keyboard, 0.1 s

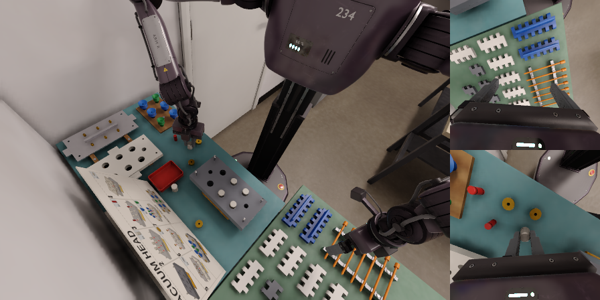R -80 699 491, 0 100 0, 98 0 -21, 20. L 384 558 99, 0 100 0, 92 0 38, 110. Base. Camera 740, 8 83 55, 100 -9 0

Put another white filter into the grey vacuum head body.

R> d3 r15 s7 x20
